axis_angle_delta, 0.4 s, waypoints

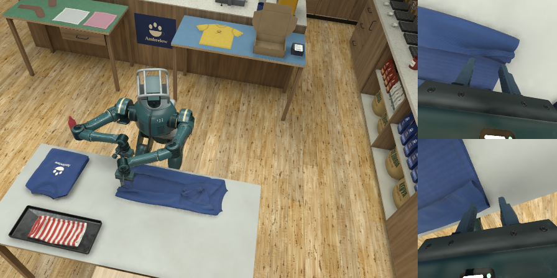R 331 -113 879, 2 2 -100, -18 -98 -3, 44. L 507 -47 891, 0 0 -100, 1 -100 0, 48. Base. Camera 1533 531 2618, -66 -6 -75, -18 98 7

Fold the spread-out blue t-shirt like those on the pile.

right position: -0.7 2.6 -1.9; rotation: 0.01 0.13 0.99 9.8
left position: 2.1 -4.4 -2.5; rotation: 0.91 -0.40 -0.03 1.1
